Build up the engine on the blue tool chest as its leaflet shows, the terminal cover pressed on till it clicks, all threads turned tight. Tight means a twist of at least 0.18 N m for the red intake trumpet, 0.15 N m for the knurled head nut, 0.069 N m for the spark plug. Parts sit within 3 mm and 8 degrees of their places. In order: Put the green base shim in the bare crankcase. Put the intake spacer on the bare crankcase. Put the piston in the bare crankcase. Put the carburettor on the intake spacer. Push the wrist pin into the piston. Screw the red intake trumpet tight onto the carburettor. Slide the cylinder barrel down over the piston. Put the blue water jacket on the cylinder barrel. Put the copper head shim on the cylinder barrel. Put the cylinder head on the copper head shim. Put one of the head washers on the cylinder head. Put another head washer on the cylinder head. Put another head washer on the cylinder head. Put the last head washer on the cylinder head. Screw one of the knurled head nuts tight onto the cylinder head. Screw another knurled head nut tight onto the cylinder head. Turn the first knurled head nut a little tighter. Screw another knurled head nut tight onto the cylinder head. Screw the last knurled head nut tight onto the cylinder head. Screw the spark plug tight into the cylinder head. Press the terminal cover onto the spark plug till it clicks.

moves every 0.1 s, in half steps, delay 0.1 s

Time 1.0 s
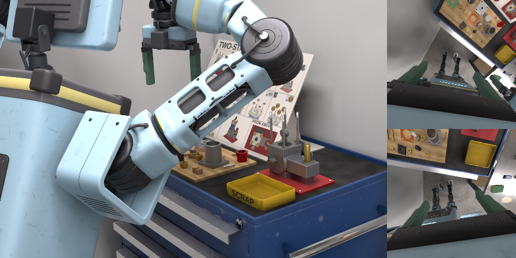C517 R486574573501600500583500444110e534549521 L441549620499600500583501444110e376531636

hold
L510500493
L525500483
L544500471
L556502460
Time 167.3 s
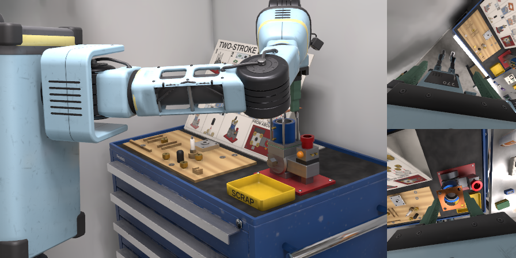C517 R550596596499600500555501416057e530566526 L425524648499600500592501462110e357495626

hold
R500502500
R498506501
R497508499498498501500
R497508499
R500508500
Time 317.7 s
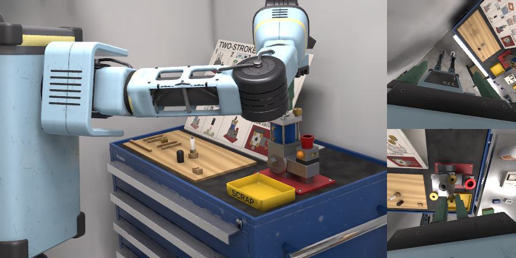C517 R548594588500600501575500434018e528565518 L425524648499600500592501462110e357495627

R500508500498502501500
R502508499
R502508499
R500508500
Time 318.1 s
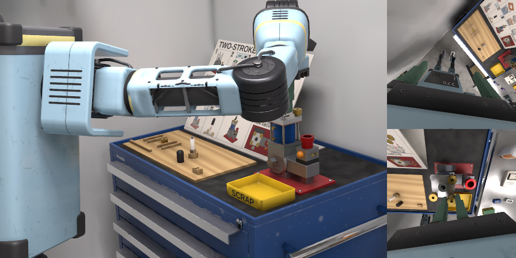C517 R548596588500600500575500433018e528565518 L425524648499600500592501462110e357495627

R498506501
R500506500
R500506500
R500506500
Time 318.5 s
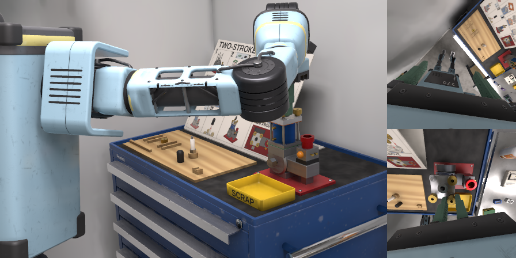C517 R548597588500600500575500433018e528565518 L425524648499600500592501462110e357495627

hold
hold
R500504500500546500500
R500504500500592500500
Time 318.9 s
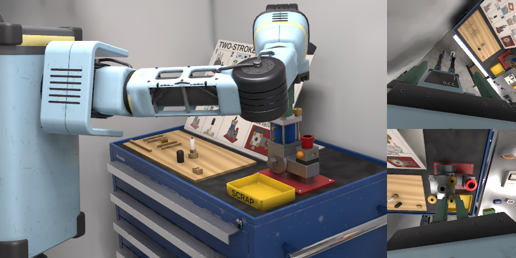C517 R548598588500600500575500433018e528565518 L425524648499600500592501462110e357495627

R500504500500610500500
R500504500500612500500
R500504500500614500500
R500504500500612500500
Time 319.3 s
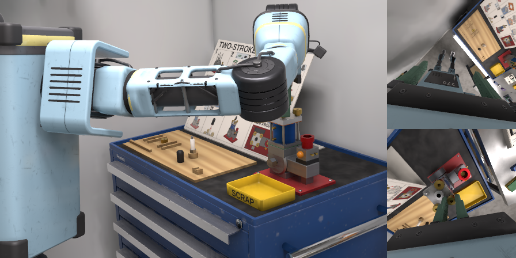C517 R548598588500600500509500400018e528565518 L425524648499600500592501462110e357495627

R501504502500612500500
R501504502500612500500
R501504502500612500500
R501504502500612500500
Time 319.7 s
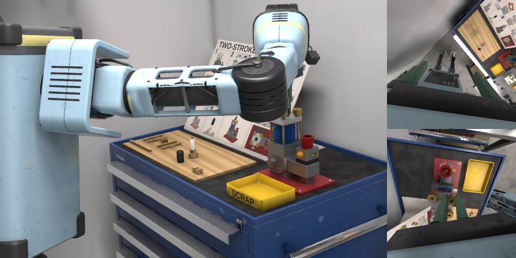C517 R548598588500600500432500426018e528565518 L425524647499600500592501462110e357495627

R501504502500612500500
R501504502500612500500
R501504502500614500500
R503504501500612500500
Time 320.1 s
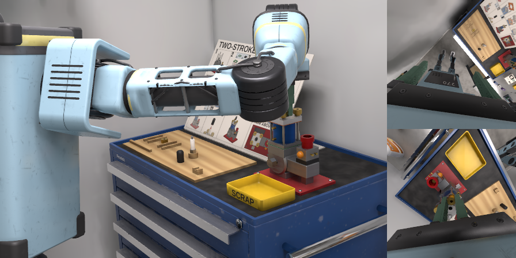C517 R548598588500600500400500501018e528565518 L425524647499600500592501462110e357495627

R503504501500612500500
R503504501500612500500
R503504501500612500500
R503504501500612500500
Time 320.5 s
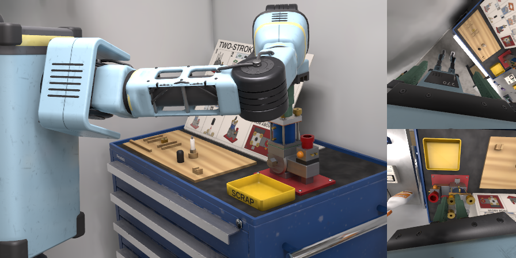C517 R548598588500600500433500574018e528565518 L425524647499600500592501462110e357495627

R503504501500614500500
R503504501500614500500
R503504501500612500500
R502504499500612500500
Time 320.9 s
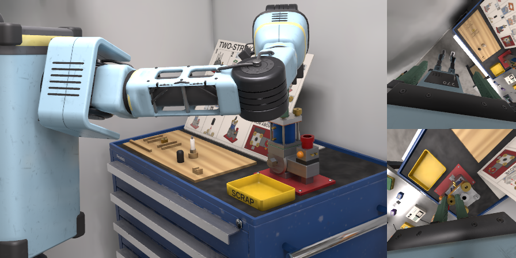C517 R548598588500600500511500599018e528565517 L425524648499600500592501462110e357495627

R502504499500612500500
R502504499498614501500
R502504499498612501500
R502504499500604500500
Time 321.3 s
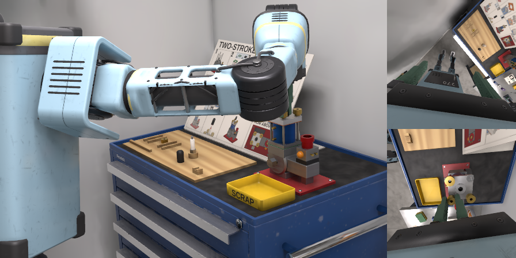C517 R548598588500600500581500559018e528565517 L425524648499600500592501462110e357495627

R502504499500566500500
R502504499498524501500
hold
hold
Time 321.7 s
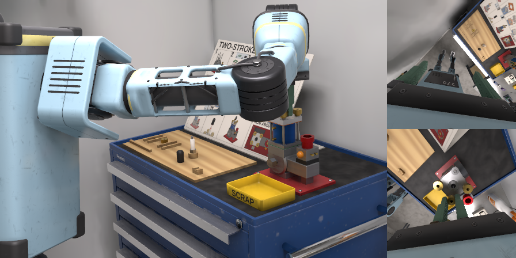C517 R548598588500600500599500513018e528565518 L425524648499600500592501462110e357495627

R500500500500500500500
hold
hold
hold
R502500499500500500510
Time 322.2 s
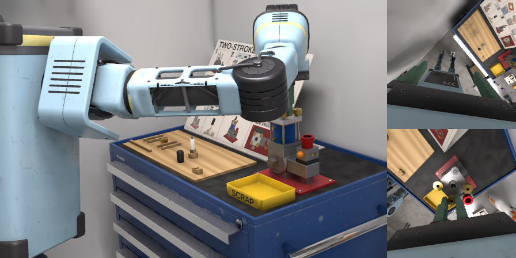C517 R548598588500600500599500513018e528565518 L426524648499600500592501462110e357495627

R502500499500500500508
hold
hold
R500500500500498500500
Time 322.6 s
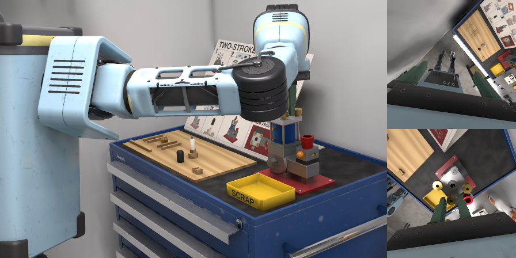C517 R548598588500600500599500513026e528565518 L425524647499600500592501462110e357495627

R500502500500464500500
R500504500500418500500
R500502500500394500500
R500500500500390500500
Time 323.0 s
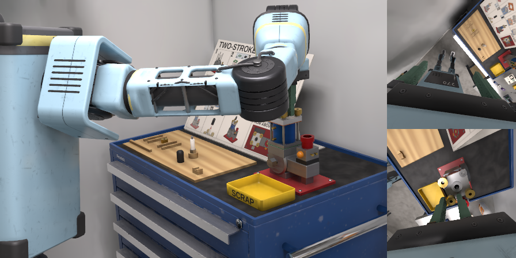C517 R548598588500600500586500550026e528565517 L425524648499600500592501462110e357495627

R500500500500390500500
R498500501500390500500
R500500500500390500500
R500500500500390500500
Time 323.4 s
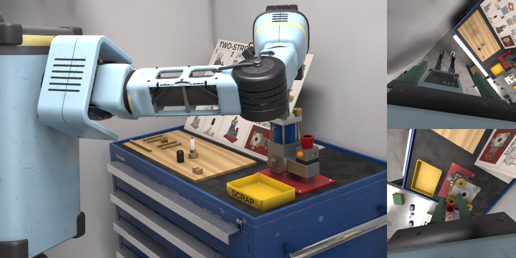C517 R548598588500600500521500598026e528565517 L425524648499600500592501462110e357495627

R501500502500388500500
R500500500500388500500
R500500500500388500500
R500500500500390500500
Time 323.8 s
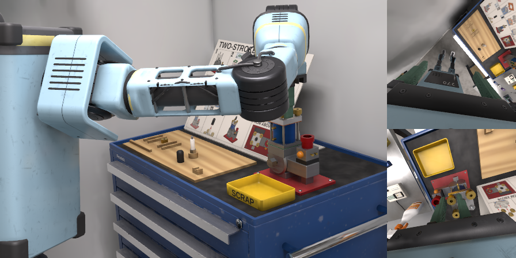C517 R548598588500600500441501581026e528565518 L425524648499600500592501462110e357495627

R500500500501390502500
R500500500501390502500
R500500500500390500500
R500500500500388500500
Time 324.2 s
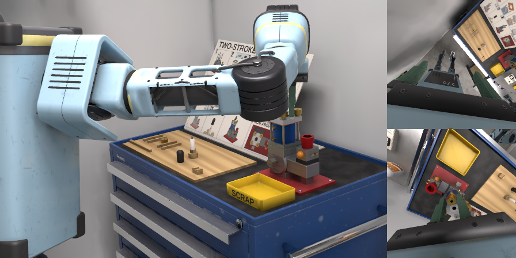C517 R548598588500600500401500511026e528565518 L425524648499600500592501462110e357495627

R500500500500390500500
R500500500500390500500
R500500500500390500500
R500500500500388500500
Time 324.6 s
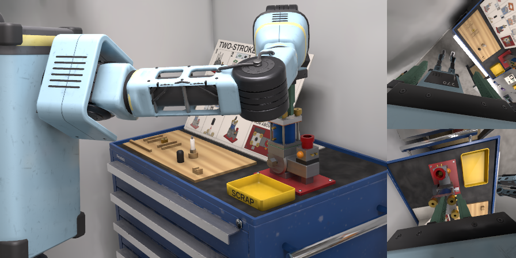C517 R548598588500600500425500434026e528565518 L425524648499600500592501462110e357495627

R500500500500388500500
R500500500500390500500
R500500500500388500500
R500500500500388500500
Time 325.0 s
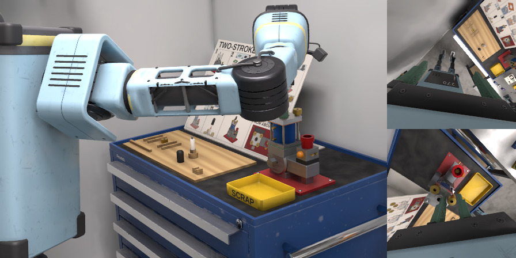C517 R548598588501600500499500400026e528565517 L425524648499600500592501462110e357495627

R500500500500390500500
R500500500498394501500
R500500500498426501500
R500500500500470500500
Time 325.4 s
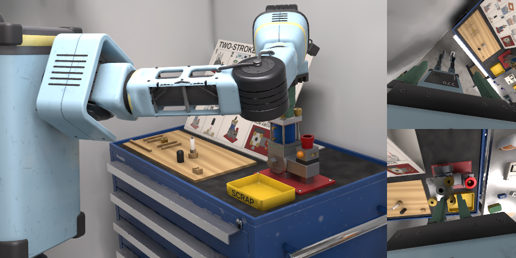C517 R548598588500600499570499429026e528565518 L425524647499600500592501462110e357495627

hold
hold
R500500500500500500483
hold
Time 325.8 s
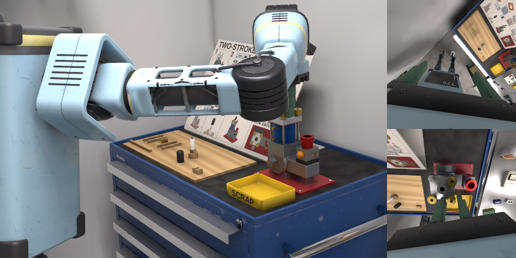C517 R548598588501600500575499433026e528565518 L425524647499600500592501462110e357495627

hold
hold
R500500500500504500500
R500500500500538500500
R500500500500582500500
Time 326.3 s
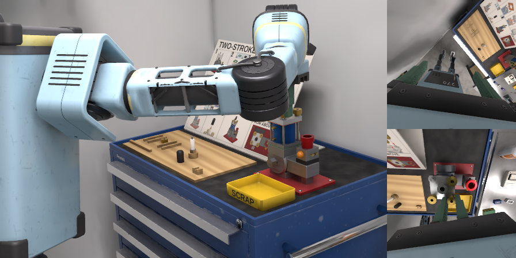C517 R548598588501600500574499433018e528565518 L425524648499600500592501462110e357495627

R500500500500606500500
R500500500500610500500
R500500500500610500500
R500500500500610500500
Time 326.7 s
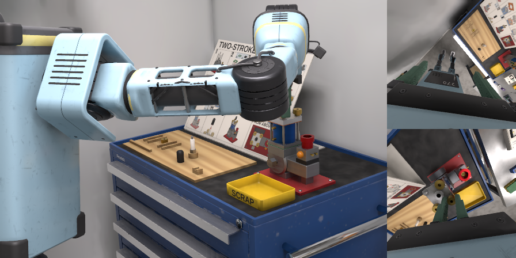C517 R548598588500600500513500401018e528565518 L425524648499600500592501462110e357495627

R500500500500612500500
R501500502500612500500
R501500502500610500500
R501500502500610500500
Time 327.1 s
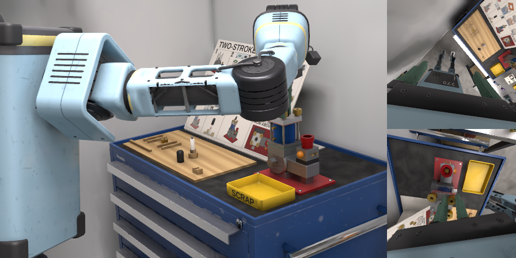C517 R548598588500600500435500424018e528565518 L425524647499600500592501462110e357495627

R501500502500612500500
R501500502499610498500
R501500502499610498500
R501500502500610500500
